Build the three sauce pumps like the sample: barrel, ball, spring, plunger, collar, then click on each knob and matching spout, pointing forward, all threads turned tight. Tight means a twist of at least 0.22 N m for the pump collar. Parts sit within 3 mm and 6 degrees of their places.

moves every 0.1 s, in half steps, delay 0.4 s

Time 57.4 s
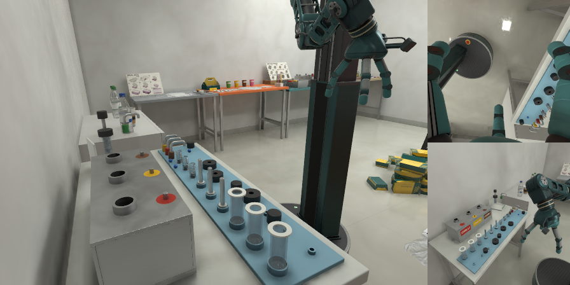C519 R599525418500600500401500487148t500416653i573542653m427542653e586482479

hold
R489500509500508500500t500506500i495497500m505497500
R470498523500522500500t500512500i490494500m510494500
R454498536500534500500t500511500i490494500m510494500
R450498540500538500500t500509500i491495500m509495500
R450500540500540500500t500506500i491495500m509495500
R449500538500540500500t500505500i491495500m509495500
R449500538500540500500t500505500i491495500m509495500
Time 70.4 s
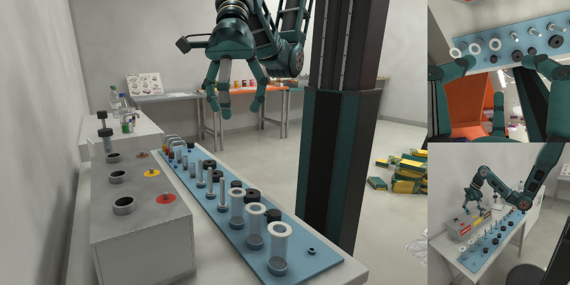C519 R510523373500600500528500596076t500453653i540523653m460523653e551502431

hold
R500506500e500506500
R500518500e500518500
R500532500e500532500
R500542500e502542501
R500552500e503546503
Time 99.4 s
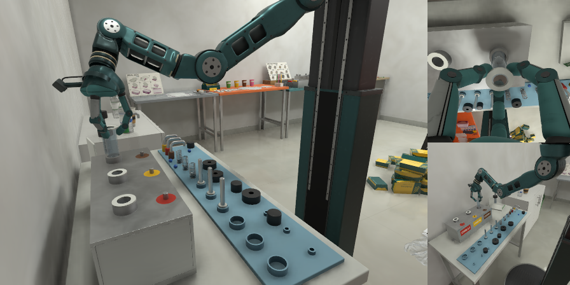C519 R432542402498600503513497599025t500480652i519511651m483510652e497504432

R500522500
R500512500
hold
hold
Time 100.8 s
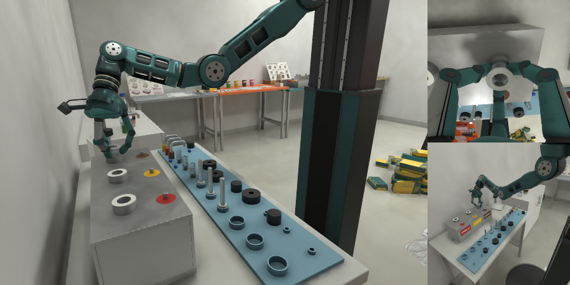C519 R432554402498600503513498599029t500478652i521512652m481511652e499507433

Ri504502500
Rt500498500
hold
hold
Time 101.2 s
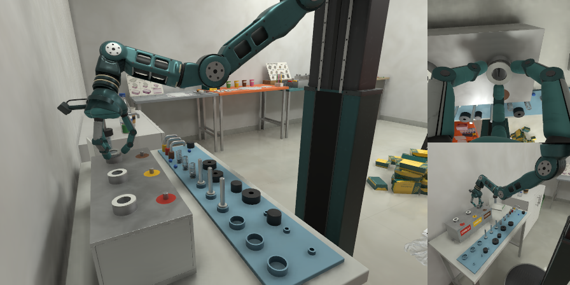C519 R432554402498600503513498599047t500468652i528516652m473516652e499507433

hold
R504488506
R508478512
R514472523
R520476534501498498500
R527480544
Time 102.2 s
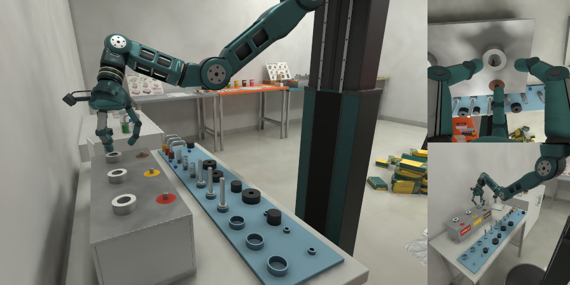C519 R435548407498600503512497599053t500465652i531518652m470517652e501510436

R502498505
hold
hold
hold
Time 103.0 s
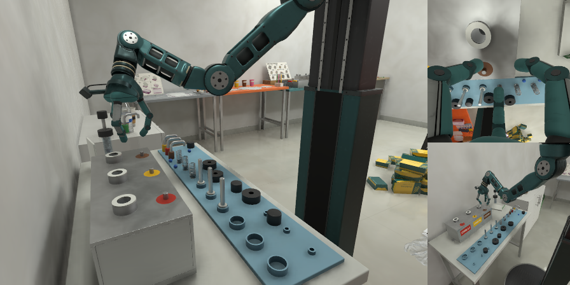C519 R440546415499600502511498599053t500465652i531518652m470517652e503513440

Rt500473496i524514496m476514496
hold
hold
hold
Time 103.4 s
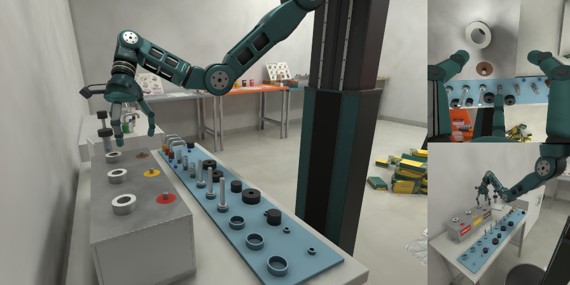C519 R440546415499600502511498599125t500429656i561535656m439535656e503513440

hold
R500490500t500506500i498499500m502499500
R500480500t500512500i493496500m507496500
R501472503t500512500i490494500m510494500
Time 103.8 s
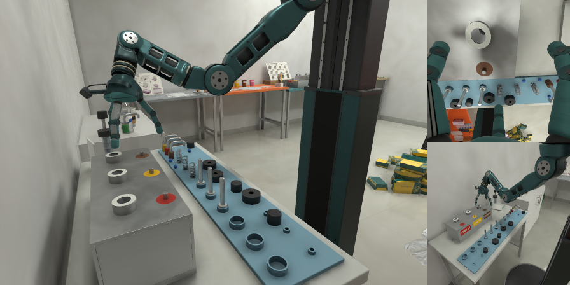C519 R440546415499600502511498599148t500415653i573542653m427542653e503513440

R502470505t500509500i490494500m509495500
R507474509500498500500t500506500i491495500m509495500
R508480512t500505500i490495500m509495500
R510490517t500504500i490494500m509495500
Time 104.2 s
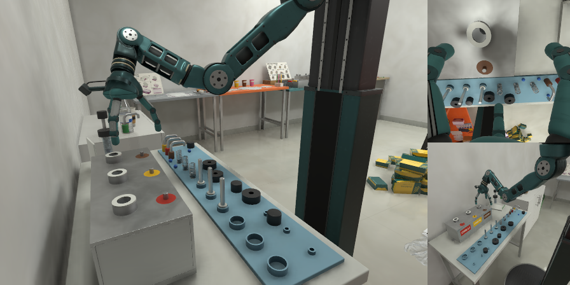C519 R440543415498600502511498599134t500426653i566538653m434538653e502512440

R511498520t500506500i490494500m509495500
R516508524t500507500i490494500m509495500
R517516527498498499500t500508500i490494500m509495500
R517524531t500508500i490494499m510494500
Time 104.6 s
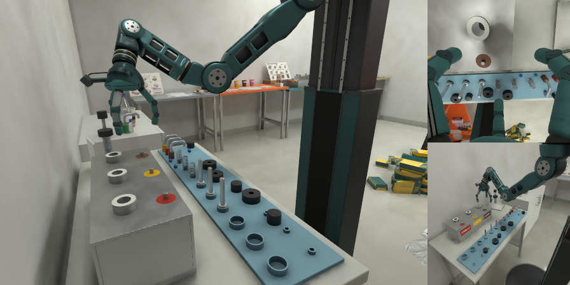C519 R441539417498600502510498599114t500433653i555532653m444532653e502512440

R519530532t500508499i490494493m510494497
R518534534t500508500i490494489m510494492
R519534532500498500500t500508500i489494486m510494487
R519532532t500512494i490494490m510494487
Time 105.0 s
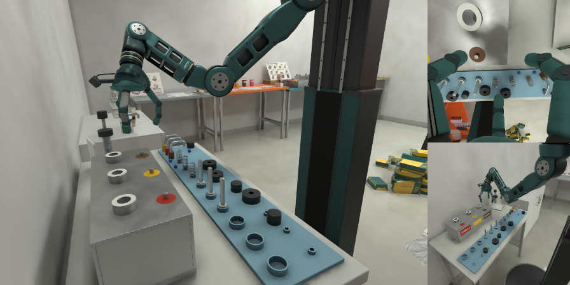C519 R445541423498600501509499600087t500443653i541524653m456525653e505515444

R521532533501498498500t500512490i491495494m510494491
R520534534501498498500t500511487i496498498m509495496
R518534534t500512490i496498500m502499499
R519534532500498500500t500510494m503498500
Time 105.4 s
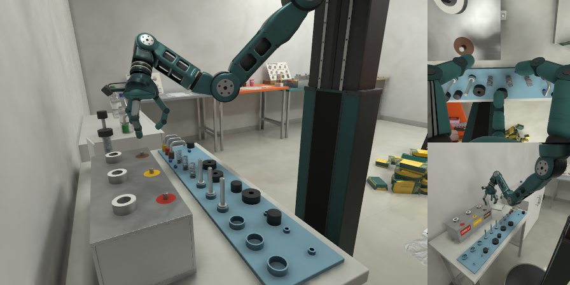C519 R449548429498600501508499600057t500455651i527516638m471517640e510520448

R519534532t500507497
R520534534498498499500t500505499
R520534534t500494503i498499499m502499499
R518534534500498500500t500497501i495497498m505497498
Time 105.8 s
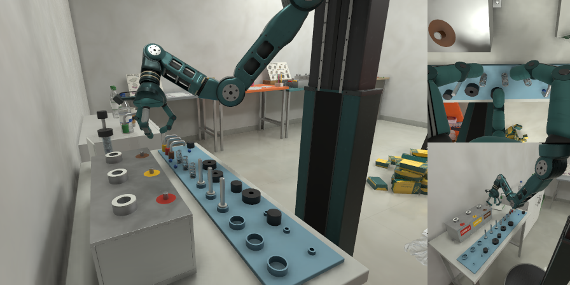C519 R453555436499600501507499600037t500471638i522513637m477513637e515524451

R519534532t500503499i500500499m501500500
R519534532501498498500i501501501m499501501
R520534530
R516534528
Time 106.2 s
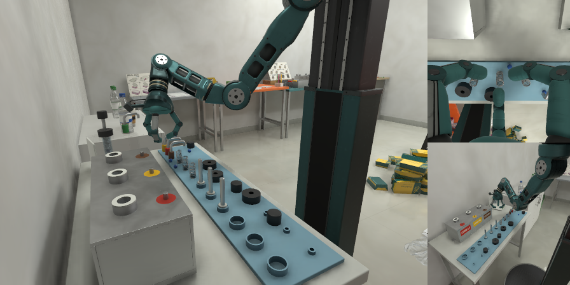C519 R457562443499600500506500600033t500470639i519511636m480511636e520528454

R514534523500498500500
R511532520
R508530516
R506528511
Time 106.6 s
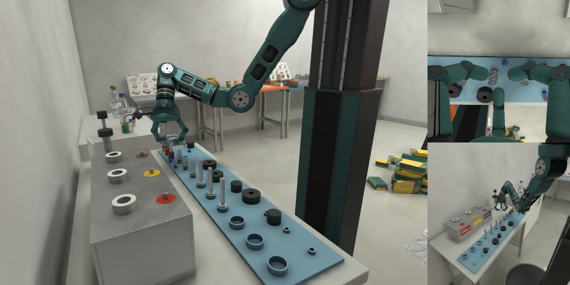C519 R461569449500600500505500600031t500476637i520512637m480512637e524530456

R505528509
R504524506500498500500
R501520503
R500516500
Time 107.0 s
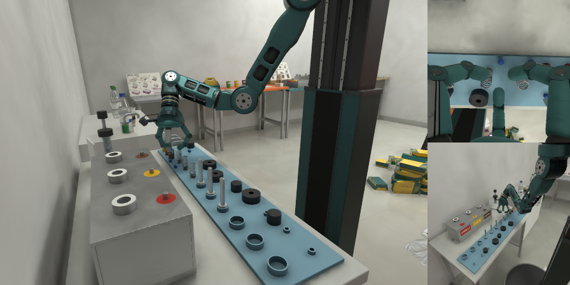C519 R462576453500600500504500600031t500476637i520512637m480512637e526532457

R500512500
hold
hold
hold
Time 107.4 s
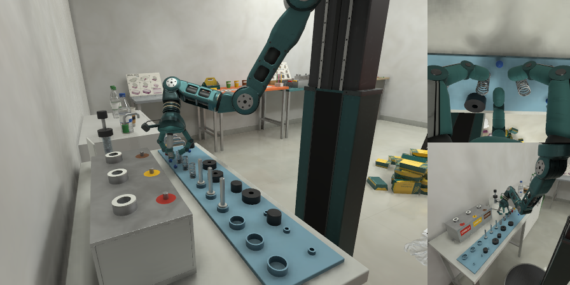C519 R463580454500600500503500600031t500476637i520512637m480512637e527532457

R500524500t500505500i495497500m505497500
R498550499
R500558500t500504500i495497500m505497500
R500546500t500504500i495497500m505497500
R500526500i495497500m505497500
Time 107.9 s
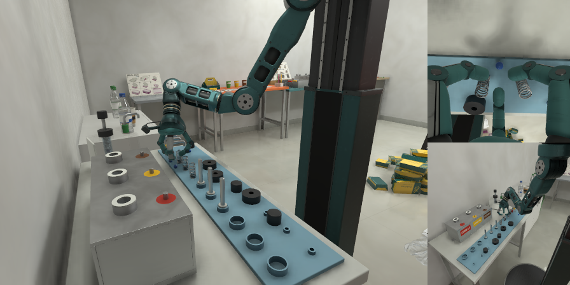C519 R463581454500600500503500600031t500476637i520512637m480512637e528532457

R500510500t500504500i495497500m505497500
Rt500504500i495497500m505497500
Rt500500499i498499498m502499498
Rt500502498i496498496m504498496
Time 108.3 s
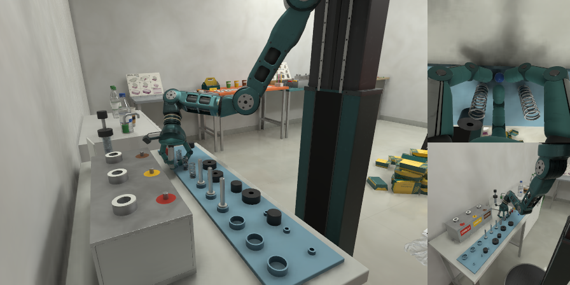C519 R463592454500600500503500600016t500482637i514508637m486508637e528532457

Rt500503497i494497495m506497495
R500496500i495497496m505497496
R500470500
R499442497500502500500
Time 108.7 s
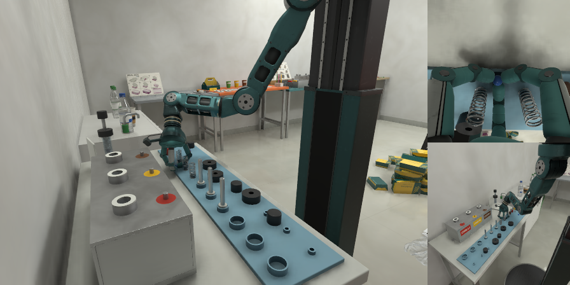C519 R463592454500600500503500600012t500484637i511506637m489507637e528532457

R499416487500504500500
R501404472500506500500
R499408445500506500500
R497424423498506499500
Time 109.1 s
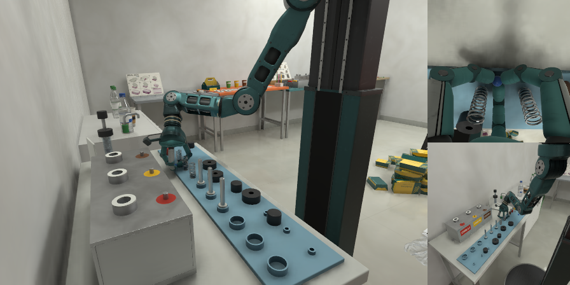C519 R463588454500600500503500600011t500484636i511506636m489506636e528532457

R498440406499506497500
R497452399501506498500
R496458394500506500500
R496458394
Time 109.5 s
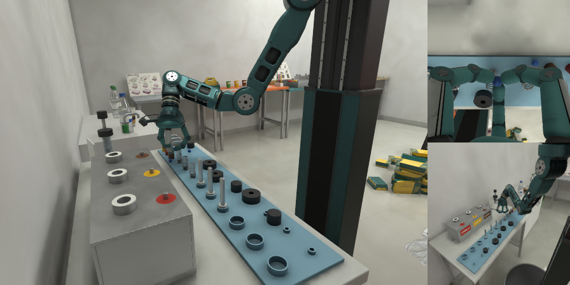C519 R462570446499600500507500600011t500484636i511506636m489506636e526532454

R498458395498506499500
R496456394498506499500
R498458395500506500500
R498458395499506502500
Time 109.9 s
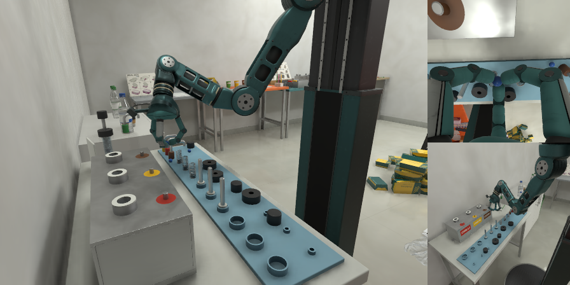C519 R462560425500600500511500599011t500484636i511506636m489506636e523530445

R496458394499506502500
R496460394498506499500
R497470393498506499500
R498482391499506502500
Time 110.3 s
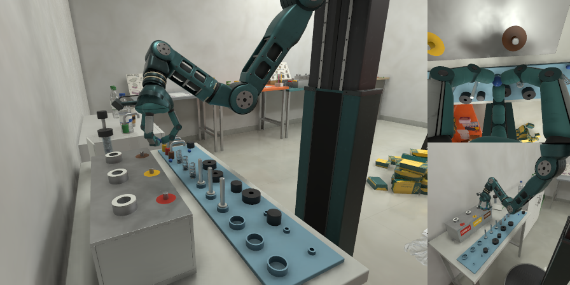C519 R461551404500600501515499599011t500484636i511506636m489506636e519526434

R498502391499506502500
R498520391
R496536394500504500500
R496542401499506502500i496497497m504497497
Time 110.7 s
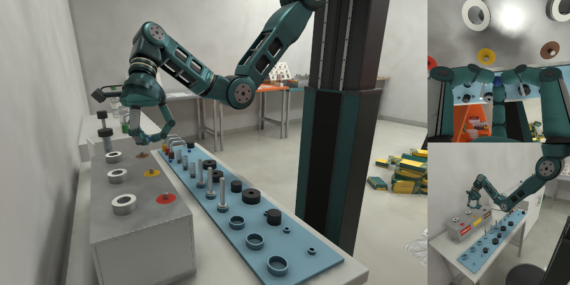C519 R461544381500600500520500598011t500484636i511506636m489506636e515519422

R497542414497506501500
R497536429497504501500
R498528447
R498520462499502502500
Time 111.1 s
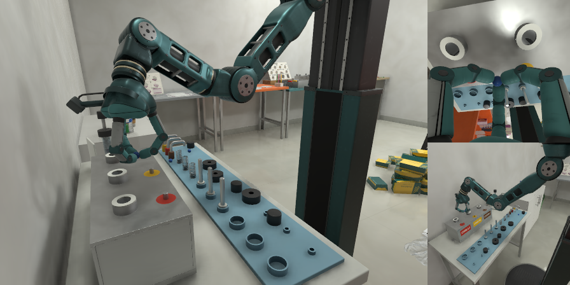C519 R460549359500600501523499597011t500484636i511506636m489506636e515513411

R500510480
R499502493
Rt500503497i496497497m504497497
Ri497497497m503497497
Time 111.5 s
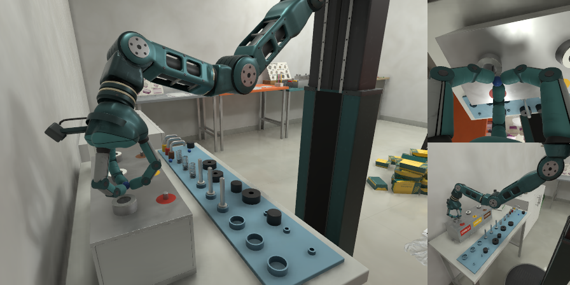C519 R460556345500600500526499597011t500484636i511506636m489506636e514507404

Rt500503498i497497498m503496498
Ri497497498m504496498
Rt500502499i498498499m502498499
Rt500500499i499500500m500500499
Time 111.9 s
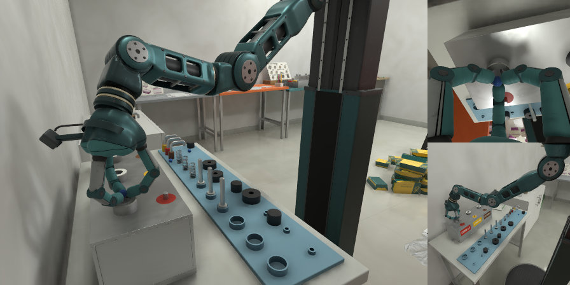C519 R460556344500600500526500597011t500484635i511506636m489506636e514507403

Rt500499500i501500500m499500500
Rt500498500i501501500m499501500
Rt500498500i502501500m498501500
Rt500497499i503501499m497501499
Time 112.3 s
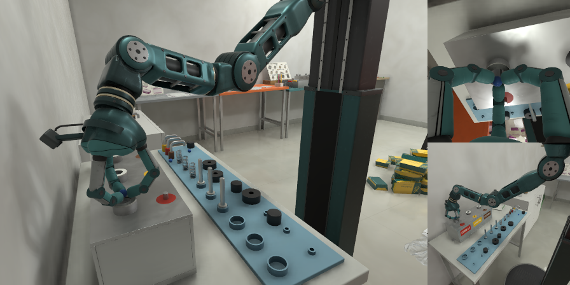C519 R460556344500600500526500597011t500484635i511506636m489506637e514507404

Rt500495500i506504499m494503499
Rt500497501i506503500m495503500
hold
hold
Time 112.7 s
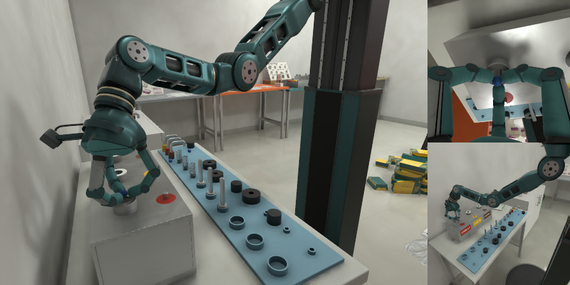C519 R460556344500600500526500597016t500482635i513507637m487508636e514507404

hold
hold
hold
R500476511t500498500i502501500m498501500
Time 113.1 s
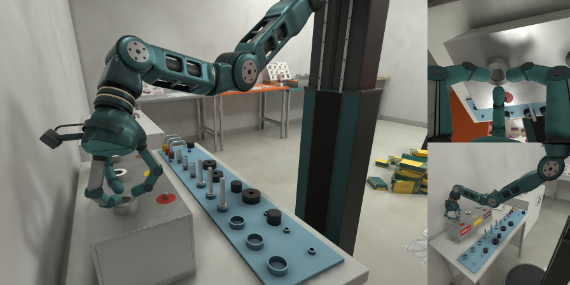C519 R460556344500600500526500597026t500478636i518511636m482510636e514507404

R498448525500498500500
R497430549500496500500
R499428571500494500500
R498432588500494500500
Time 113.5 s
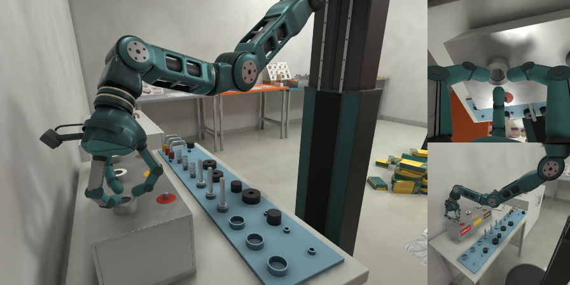C519 R460556344500600500526500597027t500478636i519511636m482511636e514507404

R498442594501494498500
R496464602501492498500
R497486607501492498500
R496512609501494498500
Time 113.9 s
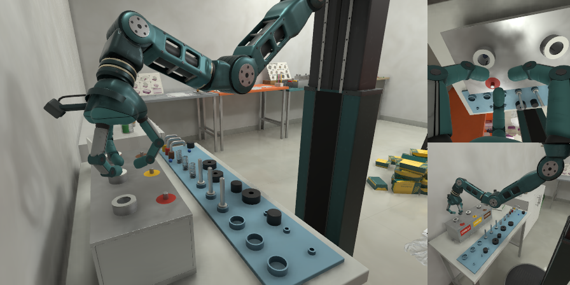C519 R459542355499600500523501597030t500476636i520512636m480512636e513510410

R497532607503494499500
R497544605503494499500
R496546602501494498500
R496548602501494498500
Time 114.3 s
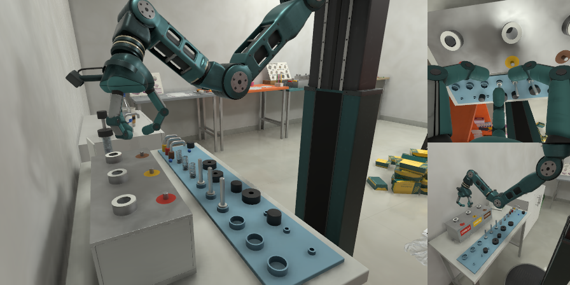C519 R459536373499600499519501598031t500476636i520512636m480512636e511514418

R496548602500492500500
R497546601502492501500
R496546602502494501500
R496546602501494498500
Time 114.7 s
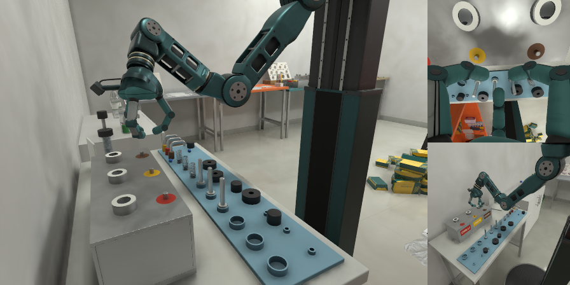C519 R458545397500600499514501599031t500476636i520512636m480512636e514523434

R497546601501494498500
R497546601500494500500
R497548601502494501500
R496548602502494501500
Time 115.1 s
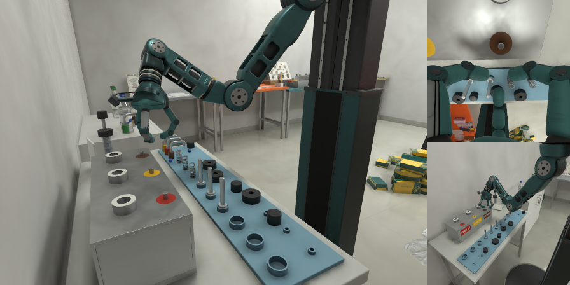C519 R457554419499600500509500600031t500476636i520512636m480512636e518527445

R496546602502494501500
R495544600500494500500
R497544596500494500500
R498544584502494501500
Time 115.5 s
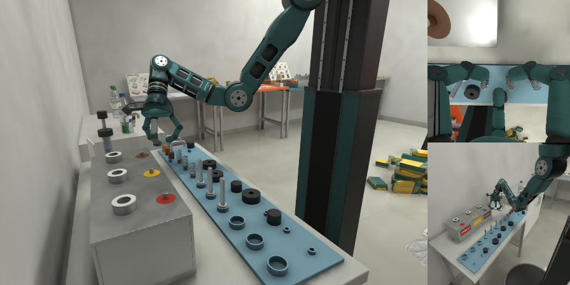C519 R457564440500600500505500600031t500476636i520512636m480512636e520528454

R498542566502494501500
R497536544
R497530527
R500520511
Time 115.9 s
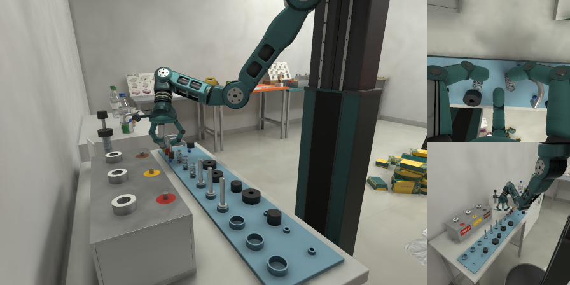C519 R456573460500600499500501600031t500476636i520512636m480512636e519526462

hold
hold
hold
R500524500501498498500t500506500i496498500m504498500
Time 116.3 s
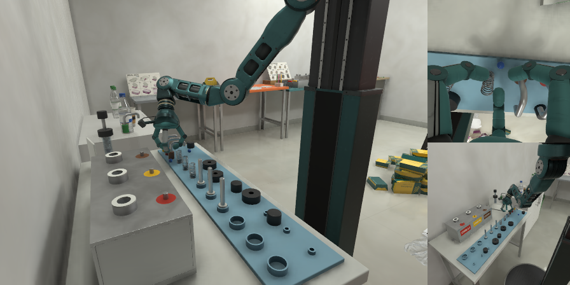C519 R456581468500600500498500600031t500476636i520512636m480512636e518525465

R500548500
R501556498500500500500t500505500i496498500m504498500
R500546500t500503500i496497500m504498500
R500528500t500503500i496498500m504498500
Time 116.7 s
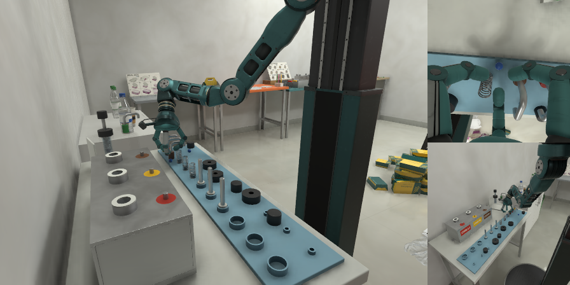C519 R456583468500600500498500600029t500477636i520511636m480511636e518525465

Rt500503500i496497500m504498500
Rt500504500i496497500m504498500
Rt500504500i496497500m504498500
Rt500500499i499499499m501499499
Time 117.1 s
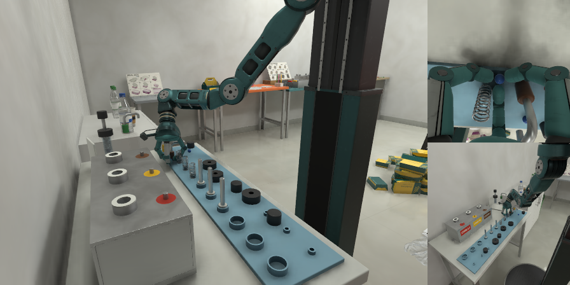C519 R456592468500600500498500600017t500483636i515508637m485508636e517524465

Rt500501498i496498497m504498497
R500496500t500503497i495497495m505497495
R498470499m505497496
R496438494
